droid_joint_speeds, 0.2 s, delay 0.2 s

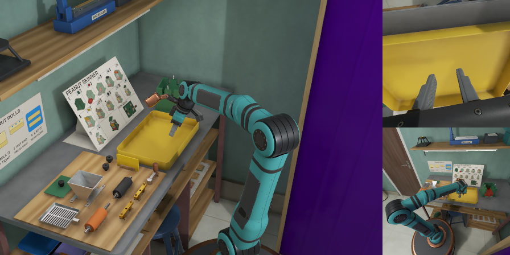R joints -31 -16 121 16 61 -53, 439 293 91, 8 33 -94, -98 21 -1, 36. Base. Camera -1182 163 1146, 84 3 -54, 5 -100 2

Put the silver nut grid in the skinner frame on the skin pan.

[-0.70, -0.16, 0.09, -0.28, -0.09, 0.83, 0.67, 0.000, 0.000, 0.00]
